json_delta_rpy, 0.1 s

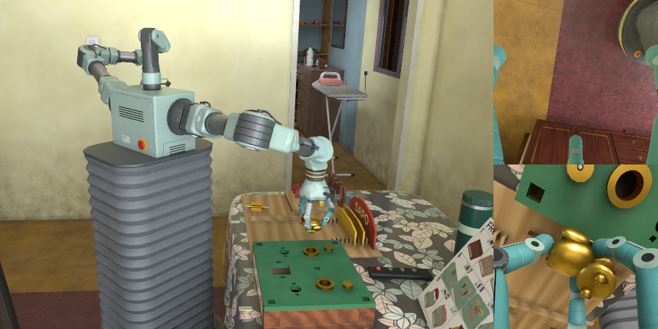R 194 -586 138, 0 0 -100, -73 68 0, 42, tips 0 -34 146, 22 15 146, -21 15 146. L 361 502 338, 0 0 -100, 0 -100 0, 142, tips 0 82 147, 71 -41 147, -71 -41 147. Base. Camera -886 -1298 737, 70 65 -30, 68 -73 1

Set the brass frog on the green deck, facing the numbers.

{"right": {"position": {"x": -21.1, "y": -18.1, "z": 1.3}, "grip": 0.19}}
